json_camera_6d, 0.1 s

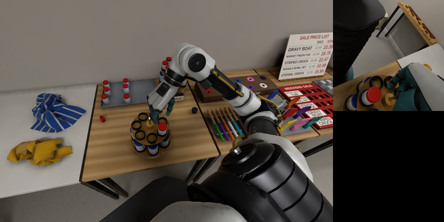R -16 22 507, -3 62 78, -74 51 -44, 27, tips 15 18 124, 14 76 125, 7 44 74, -10 41 63, -22 39 57. Base. Head -37 48. Camera 630, 3 -63 -78
{"arm": {"position": [-0.016, 0.022, 0.507], "rotation": [0.667, 0.595, -0.449, -0.745, 0.506, -0.435], "gripper": 0.027, "thumb": [0.015, 0.018, 0.124], "index": [0.014, 0.076, 0.125], "middle": [0.007, 0.044, 0.074], "ring": [-0.010, 0.041, 0.063], "little": [-0.022, 0.039, 0.057]}, "base": [0.000, 0.000, 0.000], "head": [-0.637, 0.841]}

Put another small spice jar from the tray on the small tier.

{"arm": {"position": [-0.025, -0.023, 0.528], "rotation": [0.570, 0.650, -0.502, -0.821, 0.427, -0.379], "gripper": 0.028, "thumb": [0.015, 0.018, 0.124], "index": [0.014, 0.077, 0.125], "middle": [0.007, 0.044, 0.073], "ring": [-0.010, 0.041, 0.065], "little": [-0.021, 0.039, 0.059]}, "base": [0.000, 0.000, 0.000], "head": [-0.636, 0.840]}
